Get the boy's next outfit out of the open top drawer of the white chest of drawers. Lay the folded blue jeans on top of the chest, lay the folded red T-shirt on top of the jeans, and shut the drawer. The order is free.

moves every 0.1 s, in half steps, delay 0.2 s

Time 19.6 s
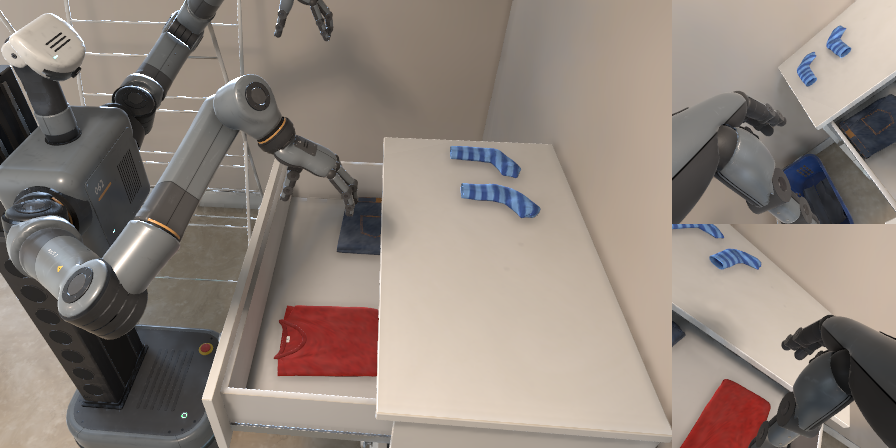C542 R492642424500600500600500492096t517487622i529606624m506607625r482607621e420635358 L480616550500600499400500508096t517513622i529394623m506393625r482393621e398629583

hold
R496500490 L501506497500506500500
R491500475 L505514492501514502500m500501500r500501500
R483498451 L509524487500526504500t500497501i500502501
R477498427 L513536480502538506500t500493502i500504501m500502500r500502500
R472498407 L516548473502550506500t500498501i500501501m500501500
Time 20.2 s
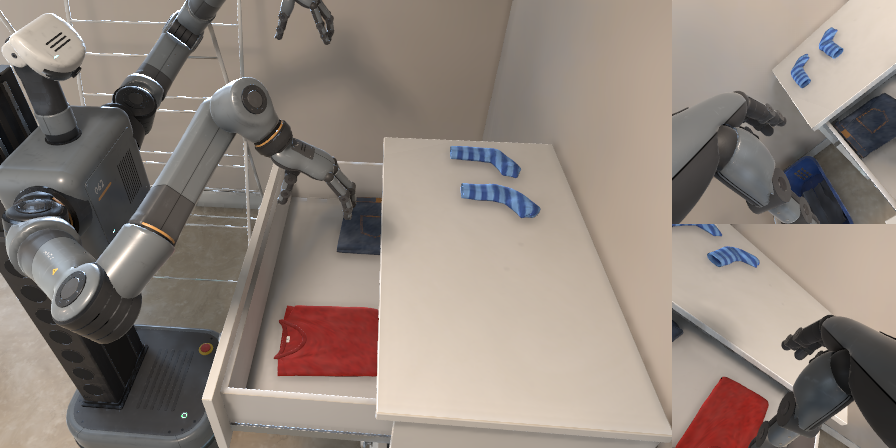C542 R491642422500600500600500492096t517487622i529606624m506607625r482607621e418635357 L480617549499600500401499513096t517513622i529394623m506393625r482393621e397630584

R467498391 L521558470503560508500i500501500m500502500r500502500
R462496384 L523562469504564510500m500502500
R463496381e389482454 L522564467505566508500t500499500i500499500m500501500
R463498381 L522564467506564506500t500497501i500498499m500501500r500502500
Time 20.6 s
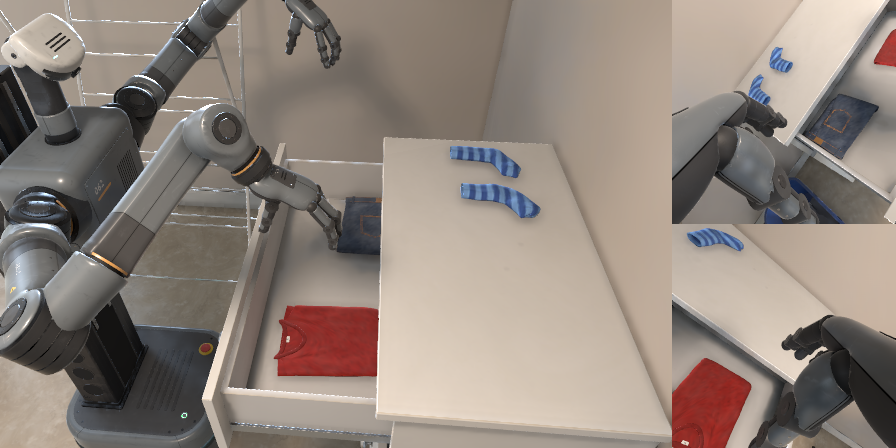C542 R484641399500600501600500492096t517487622i529606623m506607625r482607621e403636346 L484629543494600503415493553096t517510623i529398625m506395625r482396621e402634583

R460496381 L522564467508564505500t500493502i500501500m500502500r500503500
R461496383 L520562468508566505500t500499501i500499500m500501500
R464496383 L521562466509566504500t500495501i501500500m500502500r500502500
R466496394 L521564466509564504500t500501499i500497498m500503500e546512471
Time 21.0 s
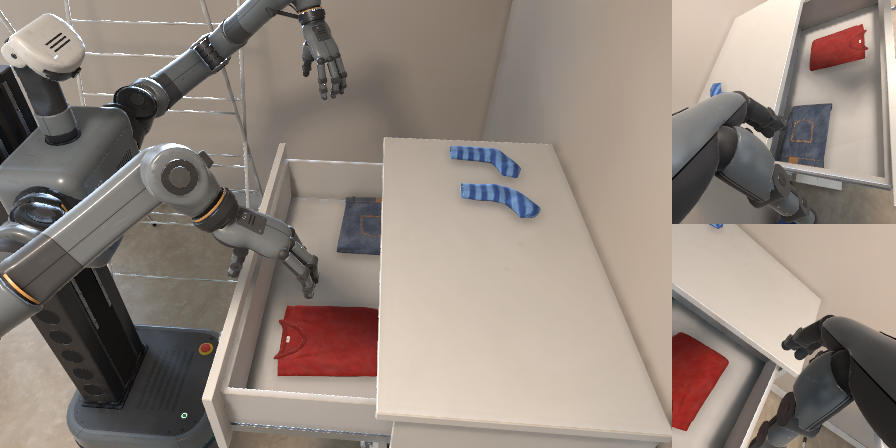C542 R475641374500600501600500492096t517487622i529606623m506607625r482607621e378631339 L489643536493599512451486586089t517506624i528403626m506397624r483398621e414643579

R469496406e436466519 L521564466510566501500t500497501i500499500m500502500r500502500e538506474
R477496430 L519562467509566499500t500489503i500504501m500504501e531502474
R485500450 L519564467509566499500t500501500i500498499m500501500r500502500e536500470
R494500471 L520564468510566496500t500497500i500501500m500503500r500502500e532492473
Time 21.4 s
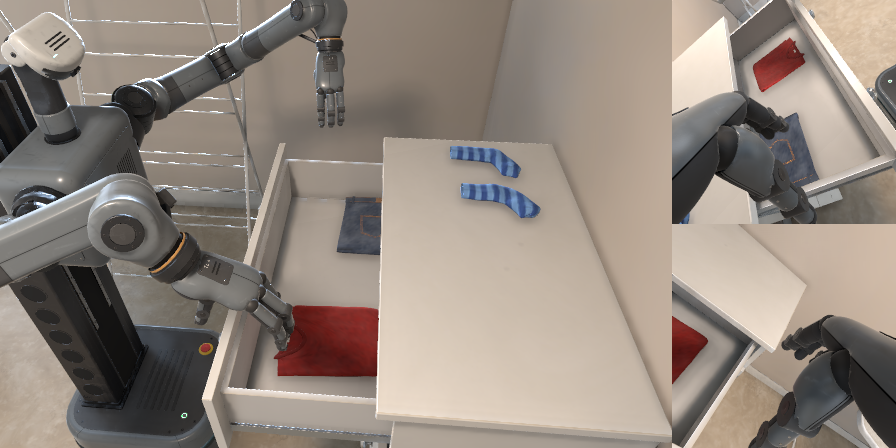C542 R468640352500600501600500492096t517487622i529606623m506607625r482607621e359621342 L494657529500598521498479598086t517504624i528403626m506400624r483400621e424647573

L519566467510566496500t500506498i500496498r500502500e528492473
Re500502500 L517564468508566495500t500502499i500497498m500502500r500502500e527498471
L517562468507566493500t500502499i500496498m500502500r500502500e522498474
L519564469507566493500t500499499i500496498m500502500r500502500e525506472
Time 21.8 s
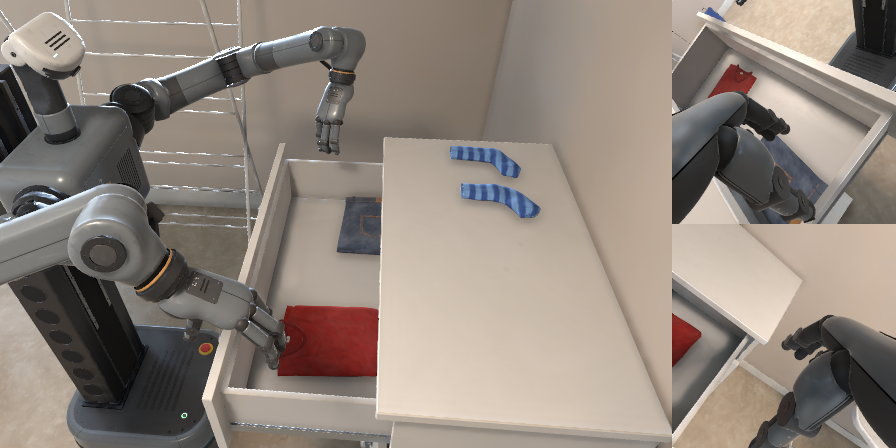C542 R466640347500600501600500492096t517487622i529606623m506607625r482607621e356619343 L498671522513596525544472585081t517502624i528406627m506403625r483403621e431646566

Re500500500 L519560469506566491500t500498500i500496498m500502500r500502500e523512473
L515564472505566492500t500498500i500496498m500502500r500502500e515518479
L515564472504564491500t500497500i501493498m500501500r500502500e514522481
L513566468502564489500t500488501i500498500m500503500e510524486
